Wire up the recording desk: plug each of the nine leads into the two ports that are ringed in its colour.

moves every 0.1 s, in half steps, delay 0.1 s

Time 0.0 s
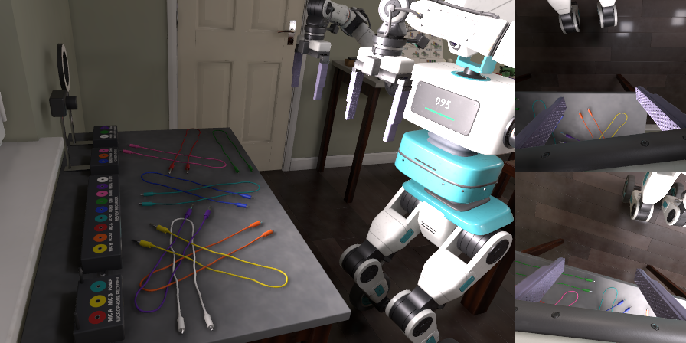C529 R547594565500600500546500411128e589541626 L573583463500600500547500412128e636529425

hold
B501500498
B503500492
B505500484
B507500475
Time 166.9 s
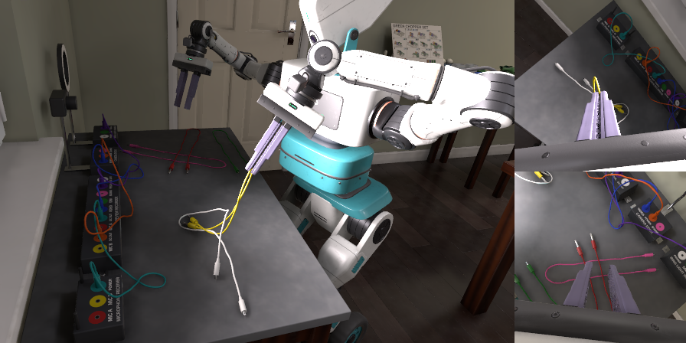C529 R443617564483591462408499540030e494595640 L504593427450585486416456532003e608544412

L479434518498506518500
L484448514499504513500
L489458510500502511500
L492466507500502506500
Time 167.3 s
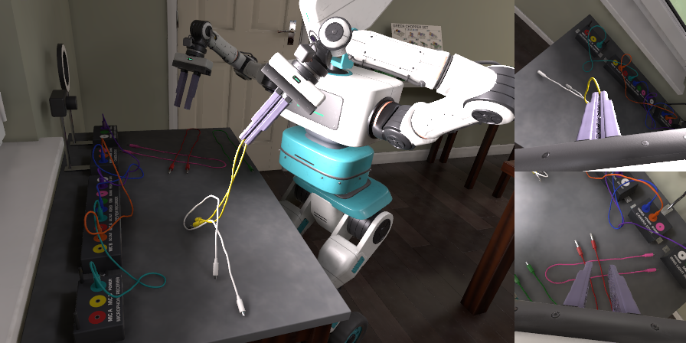C529 R443617564483591462408499540030e494595640 L500581431440579487423447535003e609543413

L495472504500502504500
L497474503500502504500e505490507
L497472503
L499472503501500502500
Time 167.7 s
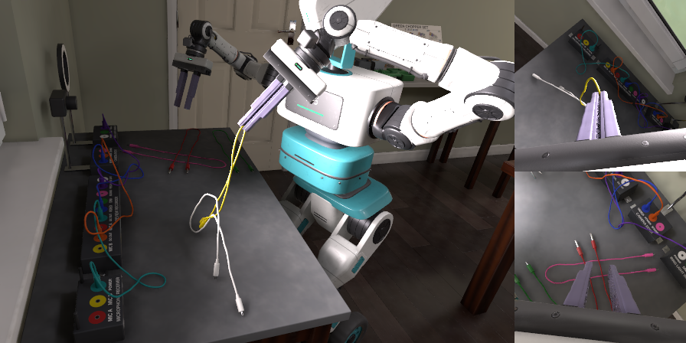C529 R443617564483591462408499540030e494595640 L499574432438577487425445536003e609540415

L499474503501500502500
L498474501
L498472501
L500472500
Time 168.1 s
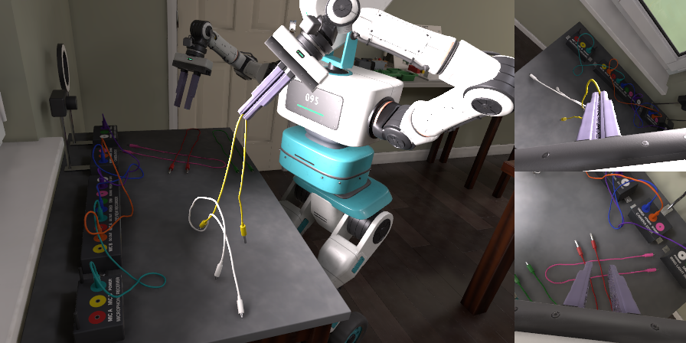C529 R443617564483591462408499540030e494595640 L499569432437577488425445536003e609539416

L500472500
L500474500
L500474500
L500472500
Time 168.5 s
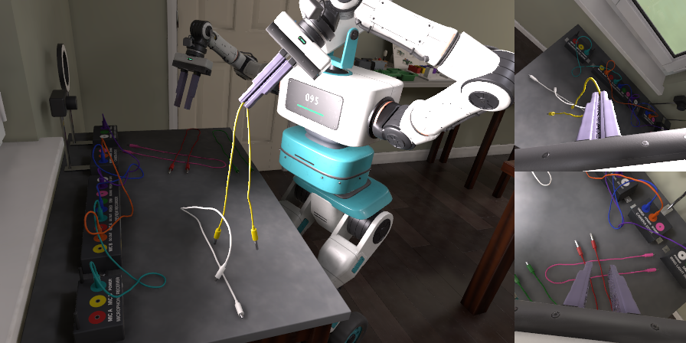C529 R443617564483591462408499540030e494595640 L499563432437577487425445536003e608537417

L500470500
L500460500
L500454500
L500468500
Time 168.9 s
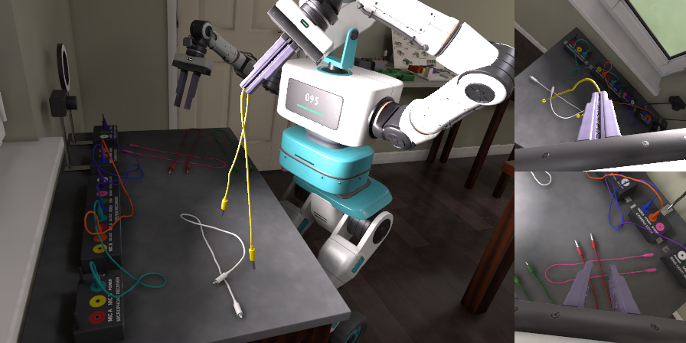C529 R443617564483591462408499540030e494595640 L499554432437577488425445536003e606534419

hold
hold
hold
hold
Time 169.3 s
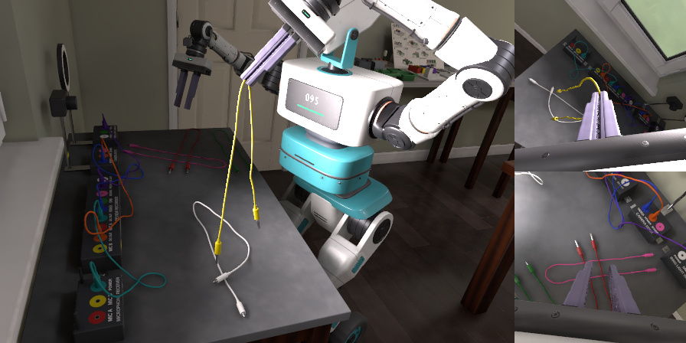C529 R443617564483591462408499540030e494595640 L499553432437577487425445536003e606534419

hold
hold
hold
hold
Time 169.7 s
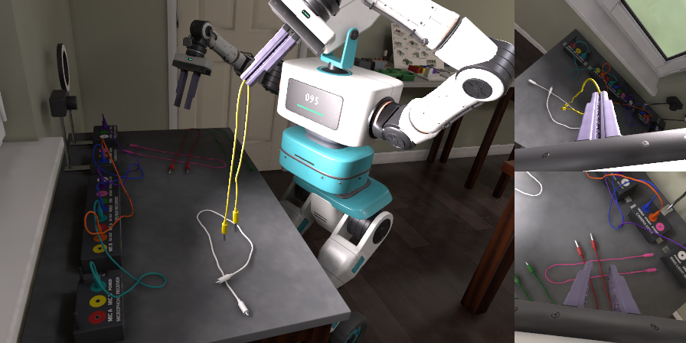C529 R443617564483591462408499540030e494595640 L499553432437577487425445536003e606534419

hold
hold
hold
hold
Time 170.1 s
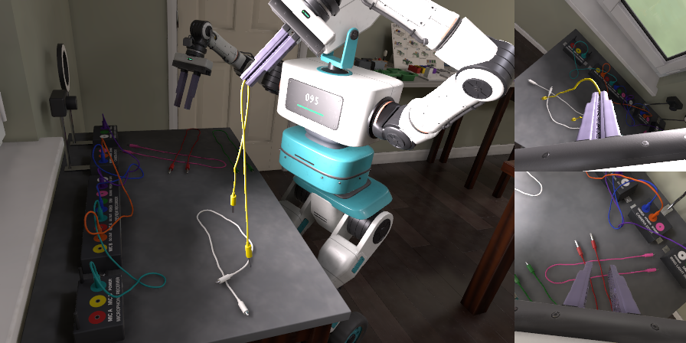C529 R443617564483591462408499540030e494595640 L499553432437577487425445536003e606534419

hold
hold
hold
hold
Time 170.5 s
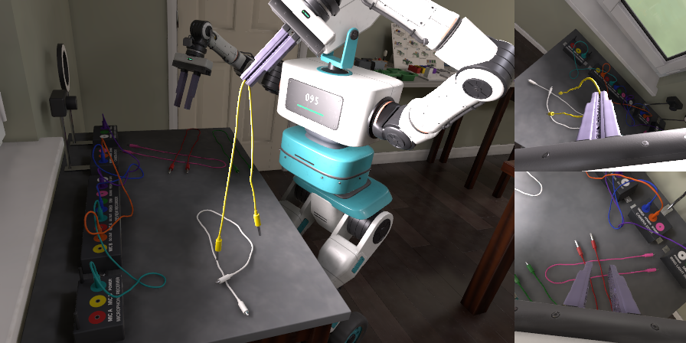C529 R443617564483591462408499540030e494595640 L499553432437577487425445536003e606534419

hold
hold
hold
hold
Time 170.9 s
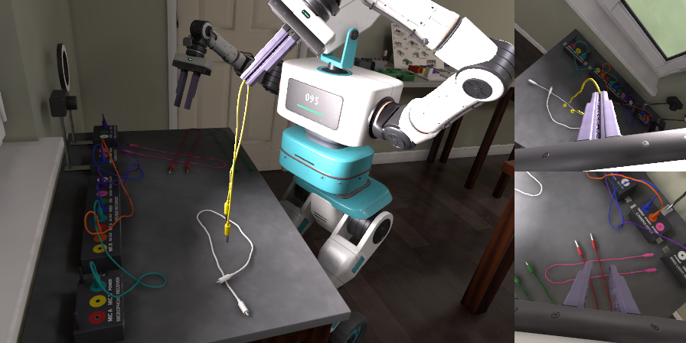C529 R443617564483591462408499540030e494595640 L499553432437577487425445536003e606534419

hold
hold
hold
hold
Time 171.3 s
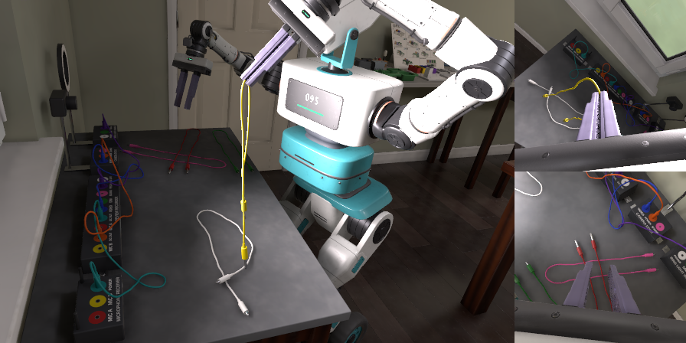C529 R443617564483591462408499540030e494595640 L499553432437577487425445536003e606534419

hold
hold
hold
hold
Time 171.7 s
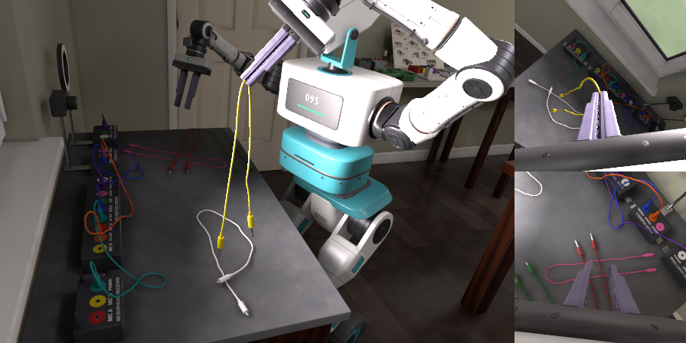C529 R443617564483591462408499540030e494595640 L499553432437577487425445536003e606534419

hold
hold
hold
hold
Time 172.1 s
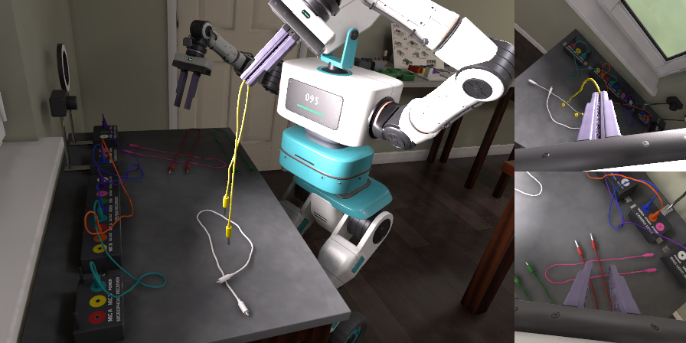C529 R443617564483591462408499540030e494595640 L499553432437577487425445536003e606534419

hold
hold
hold
hold
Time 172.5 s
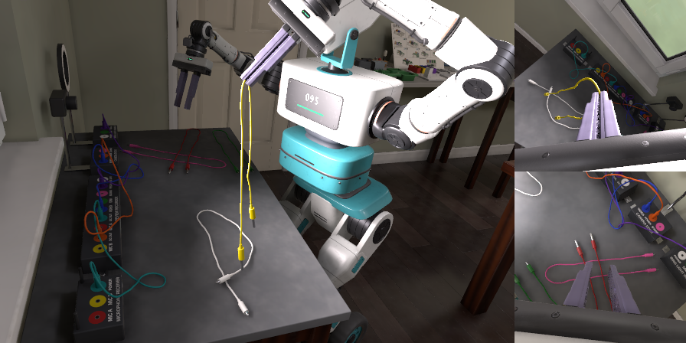C529 R443617564483591462408499540030e494595640 L499553432437577487425445536003e606534419

hold
hold
hold
hold
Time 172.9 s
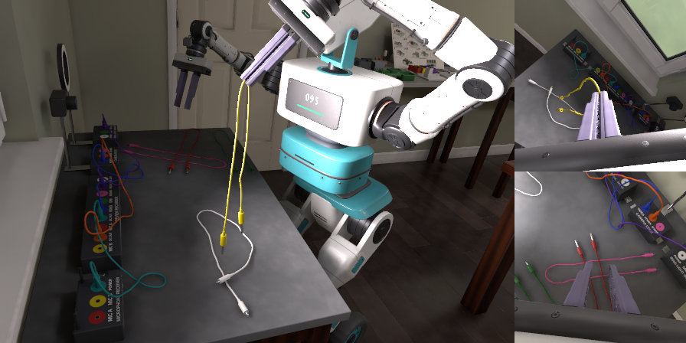C529 R443617564483591462408499540030e494595640 L499553432437577487425445536003e606534419

hold
hold
hold
hold
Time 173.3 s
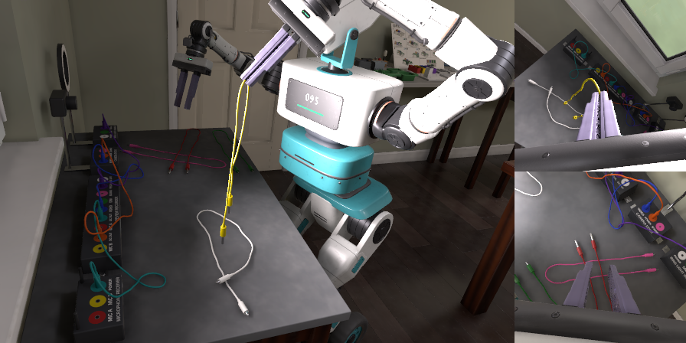C529 R443617564483591462408499540030e494595640 L499553432437577487425445536003e606534419

hold
hold
hold
hold
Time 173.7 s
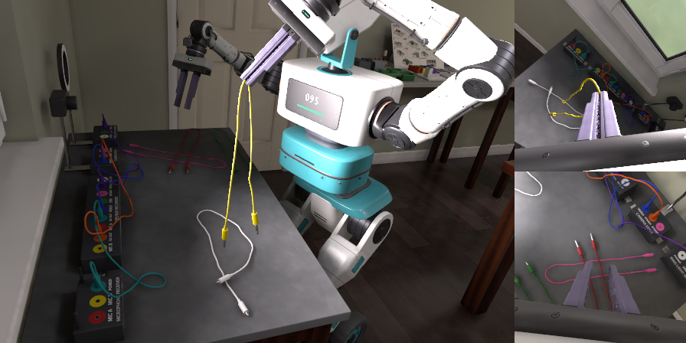C529 R443617564483591462408499540030e494595640 L499553432437577487425445536003e606534419

hold
hold
hold
hold
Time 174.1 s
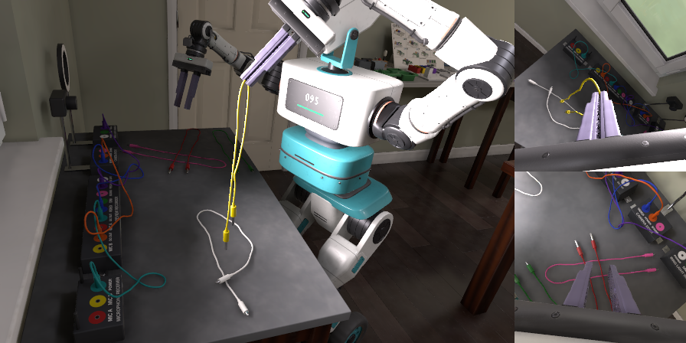C529 R443617564483591462408499540030e494595640 L499553432437577487425445536003e606534419

L499500503
L497500510500502500500
L494500519
L491500529500504500500e495490510
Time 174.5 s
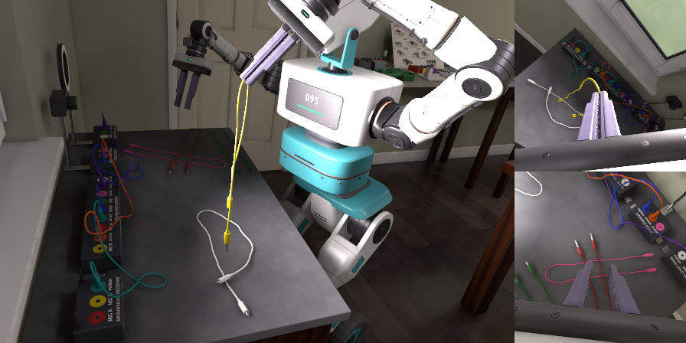C529 R443617564483591462408499540030e494595640 L498553434437577488425445537003e605533420

L490498538501506502500
L489498545501510502500
L487500552503512501500
L484500561503512501500
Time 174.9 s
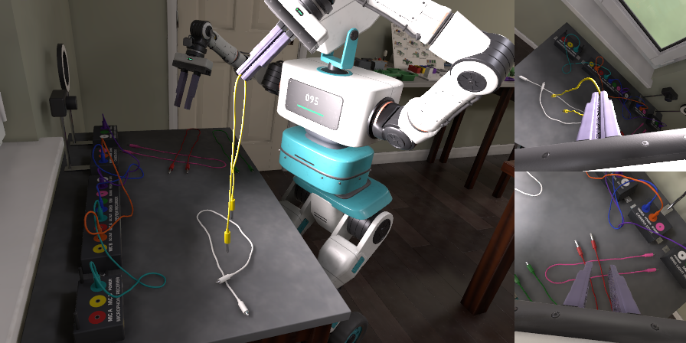C529 R443617564483591462408499540030e494595640 L496553444436576493428444541003e602531422

L481500569503514501500
L478500579505516502500
L477500587507516502500
L474500597507518502500
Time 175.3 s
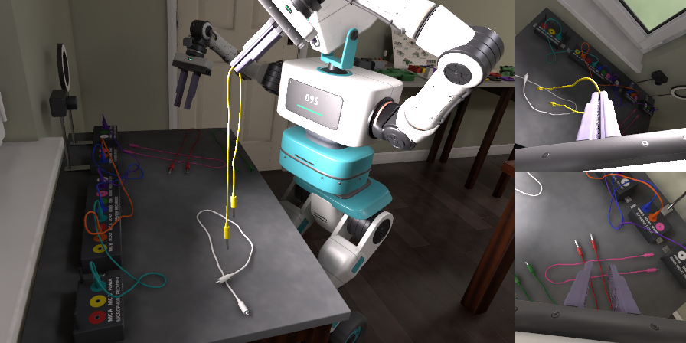C529 R443617564483591462408499540030e494595640 L491553461435576502434442547003e596529425

L472500602508520504500e460484525
L471500607507520502500
L472498608507520502500
L470500609505520502500
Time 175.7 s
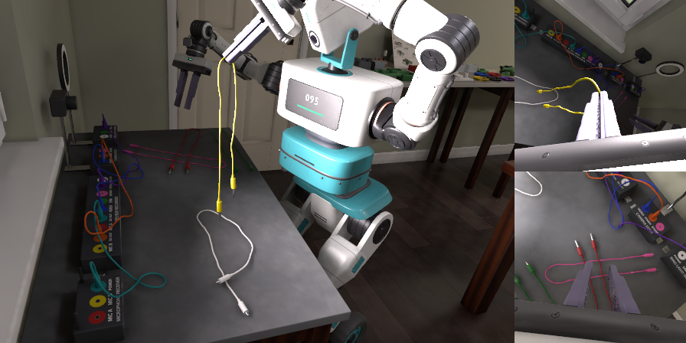C529 R443617564483591462408499540030e494595640 L484553485435575516442439554003e585526431

L472500608504520500500
L472498604504518500500
L474500597503518501500
L479500587501518502500
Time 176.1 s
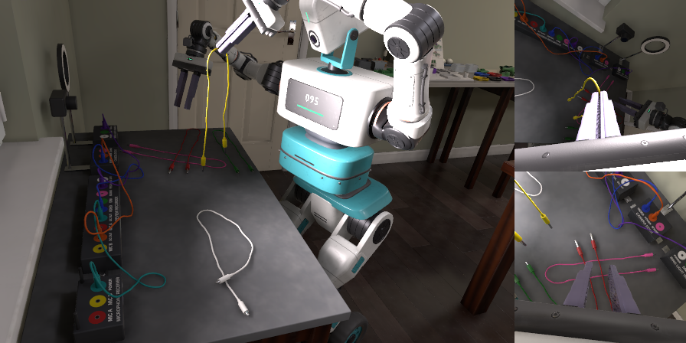C529 R443617564483591462408499540030e494595640 L478553508439574527450437560003e573524441

L485500576499518503500
L492506560498518501500
L497518544496516501500
L506538528496514501500
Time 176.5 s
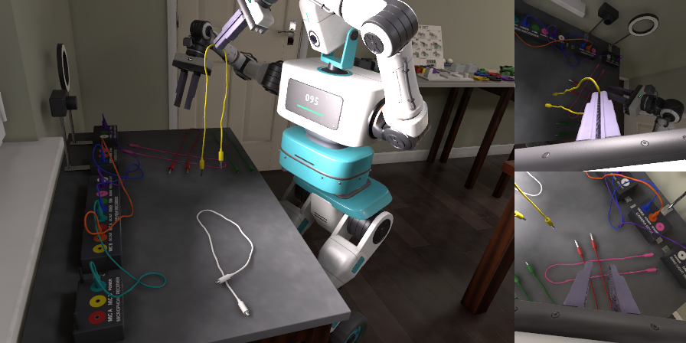C529 R443617564483591462408499540030e494595640 L476555522442575533459438567003e565524447

L513558512494514502500
L521574492492512501500
L528582477492510501500
L537578461491506499500
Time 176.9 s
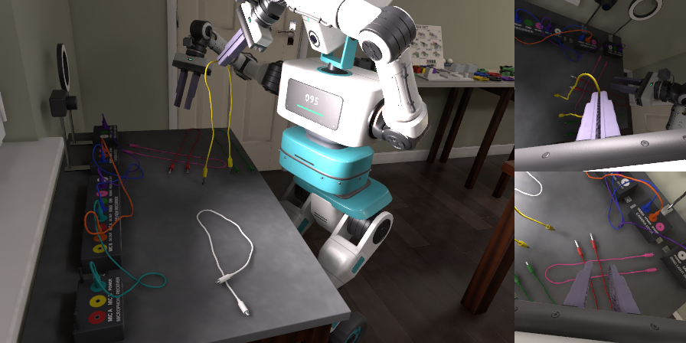C529 R443617564483591462408499540030e494595640 L480570521444576534466442574003e566527441

L545566447488504496500e533506462
L551554430485502495500
L556544415483500494500
L562534407484496491500
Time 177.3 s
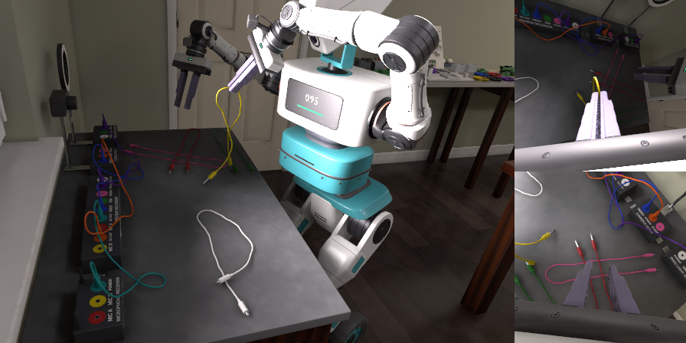C529 R443617564483591461408499540030e494595640 L491583506446580527466450580003e576530431

L565528404484494491500
L567524403483492489500
L567524403482492485500
L563532404480492482500e556512477
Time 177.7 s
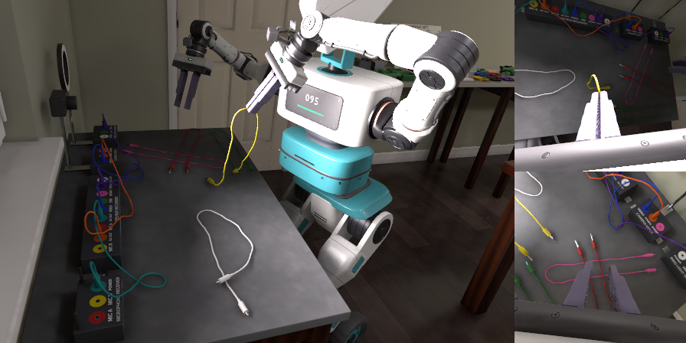C529 R443617564483591461408499540030e494595640 L506589485452586514459463583003e590534421

L561542405482492479500
L560558410483490476500
L557574413483490472500
L553584419487494471500
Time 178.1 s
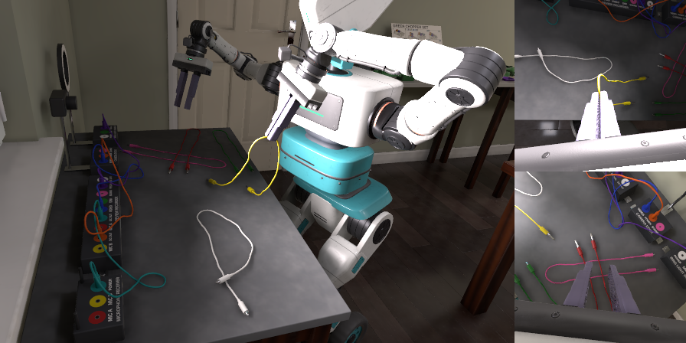C529 R443617564483591462408499540030e494595640 L519601465467594500449482584003e599539416

L551590424491496471500e508532476
L548596429495496474500e510536475
L545598432497496475500e509544473
L544600435501498478500e511552472
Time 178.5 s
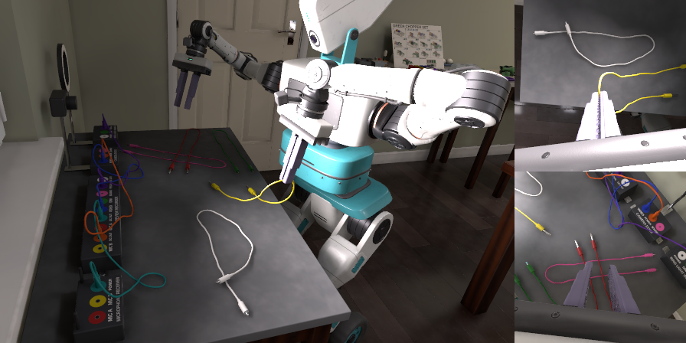C529 R443617564483591462408499540030e494595640 L530623449487599497444496583003e601548410

L541602438502500482500e516552475
L538606441503500486500
L536604446503498490500
L530592455502500495500
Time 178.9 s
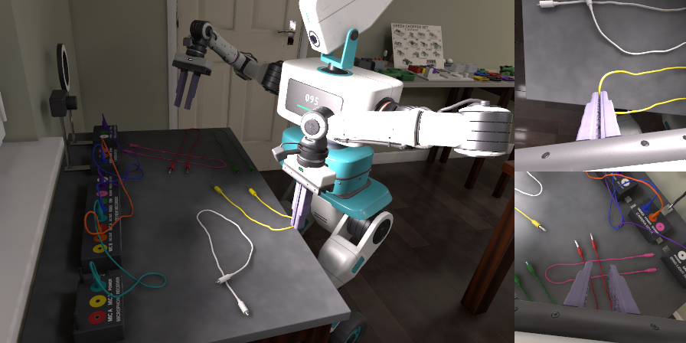C529 R443617564483591462408499540030e494595640 L539646436499600500443500582003e606561405

L525574463499500498523
L516552475
L509532484
L505514492
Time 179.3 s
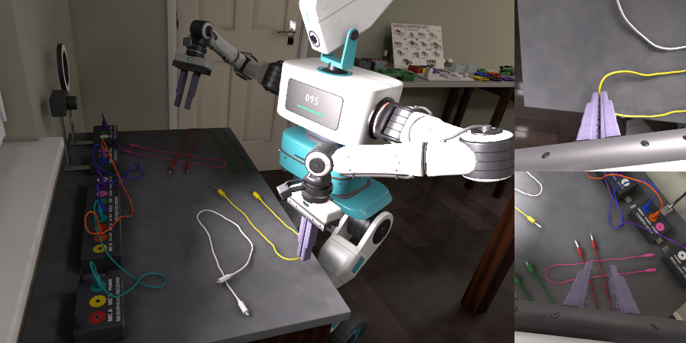C529 R443617564483591462408499540030e494595640 L543659430500600500443500583022e609568403

L501504497500500500500
L498500501
hold
hold
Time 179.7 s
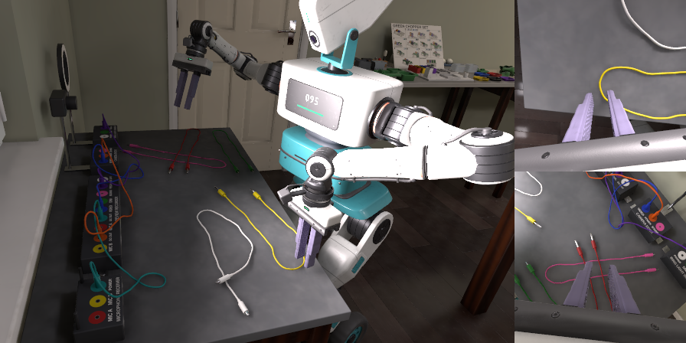C529 R443617564483591462408499540030e494595640 L543659430500600500443500583026e609568403

hold
L500482500500500500504e503486503
L501462502
L497444510502498499500
L491434521503490497500
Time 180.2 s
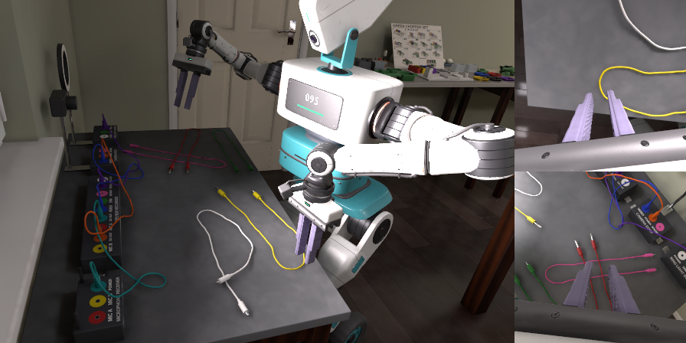C529 R443617564483591462408499540030e494595640 L543654430500600500443500582030e610564404

L480438550508472488500
L468452582516456481500e418458513
L462468595520450480500e414466515
L462480595521448482500e426482514
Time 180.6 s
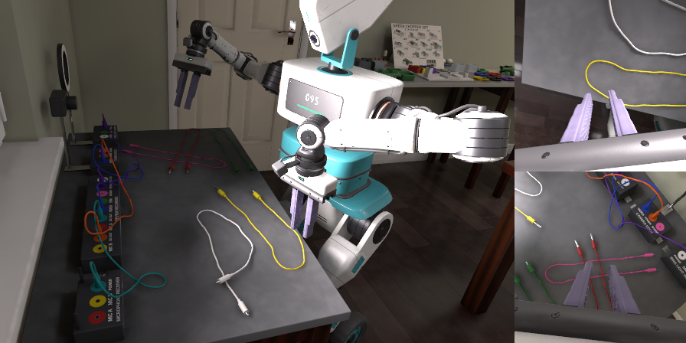C529 R443617564483591462408499540030e494595640 L538641443508599509425500566030e596556406

L464488594524446485500e444496510
L462492595527446488500e461506504
L462496595529446491500e471510502
L462502595528446494500
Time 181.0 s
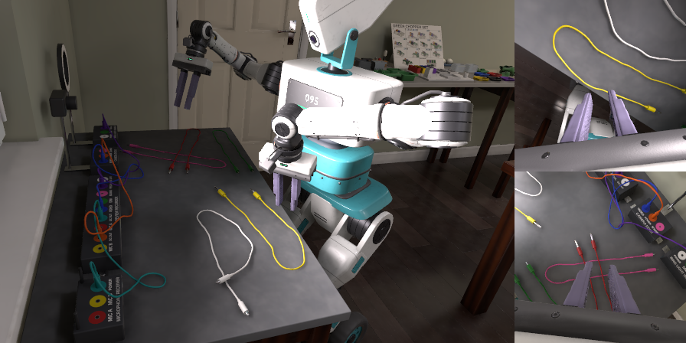C529 R443617564483591462408499540030e494595640 L529639464511594532405501531030e585556408

L462506595529446498500
L462510595530446502500
L462518595529446504500
L462524595527448505500
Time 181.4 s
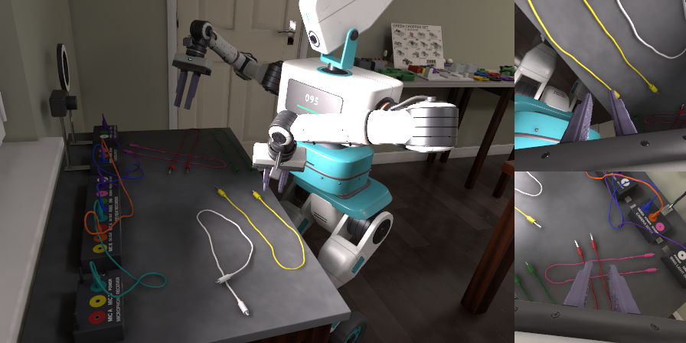C529 R443617564483591462408499540030e494595640 L521640485495585553401500490030e581559408

L467534585524456506500
L474540567518466508500
L485536542511480507500
L494530519
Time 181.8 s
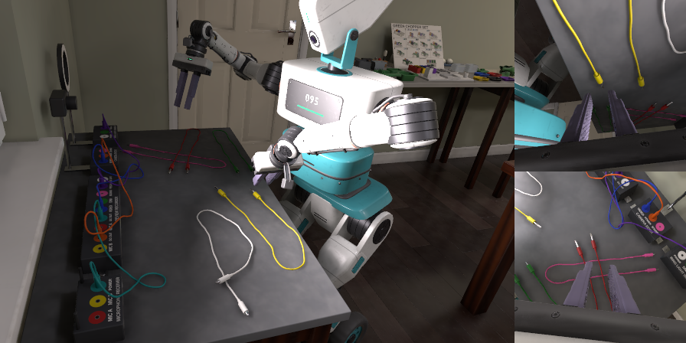C529 R443617564483591462408499540030e494595640 L514648502475576560408501461030e571557413

L500518504503498501500
L500506500
hold
L500500500
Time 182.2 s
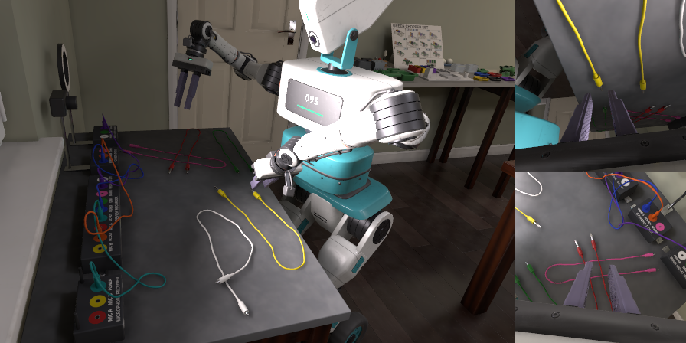C529 R443617564483591462408499540030e494595640 L514651504473574561409501459030e569557414

L501504502
L499518509500492500500
L496532512500484500500
L497540510498486501500e432446582
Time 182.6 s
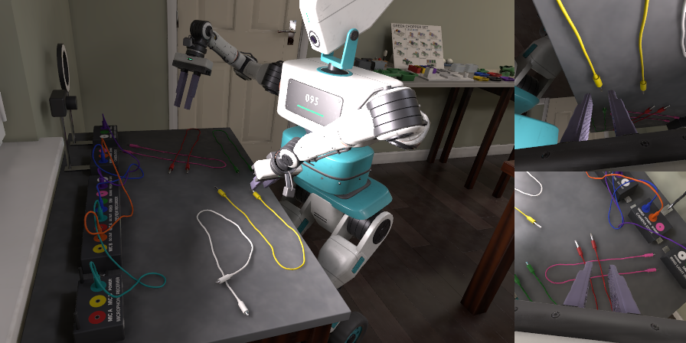C529 R443617564483591462408499540030e494595640 L513654505470574560411501455030e562550422

L499542503498490501500e448484555
L497532499e467506527
L498520501500498500500e482510509
L500510500
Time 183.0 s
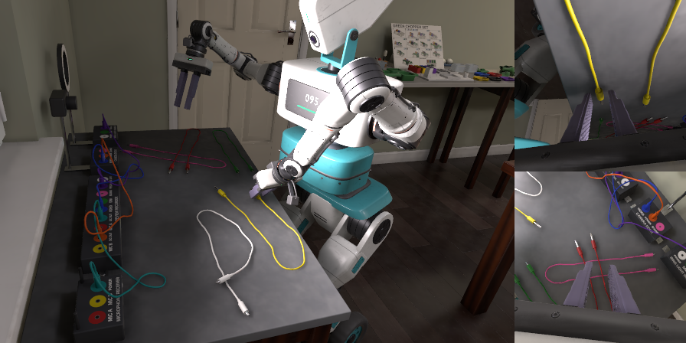C529 R443617564483591462408499540030e494595640 L513662506466574558414500449030e554549430

hold
hold
L500502500500500500470
hold
hold
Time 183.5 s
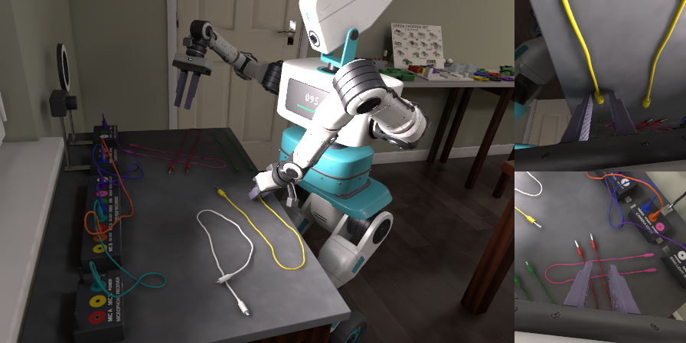C529 R443617564483591462408499540030e494595640 L513662506466574558414500449030e554549429

hold
hold
hold
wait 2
L503482501
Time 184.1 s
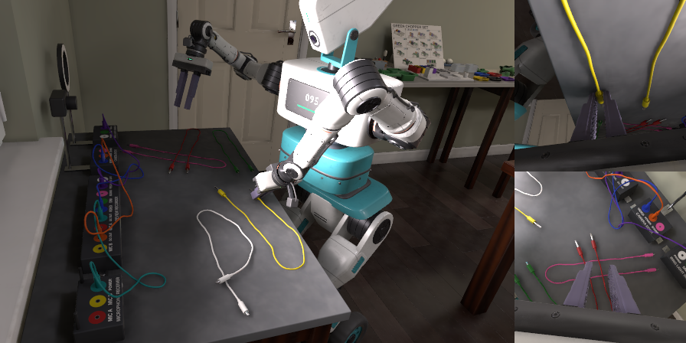C529 R443617564483591462408499540030e494595640 L513662505466574558414500449013e554549429

L500460500499502498500
L488440492497506497500
L478430480492512496500
L462434465485522495500
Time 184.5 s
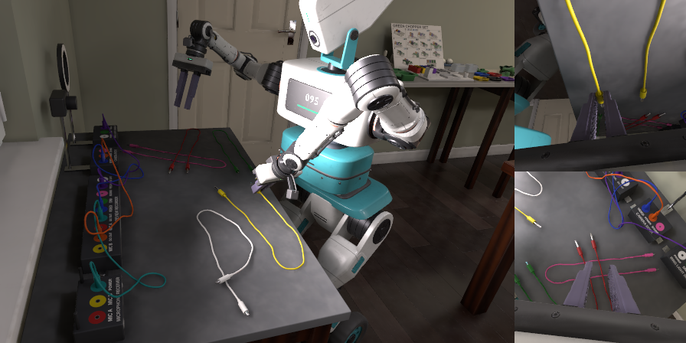C529 R443617564483591462408499540030e494595640 L511653504469576557412500452013e564546423

L451442454479530491500
L443446444475538490500
L435450434467546491500
L429454428461552493500
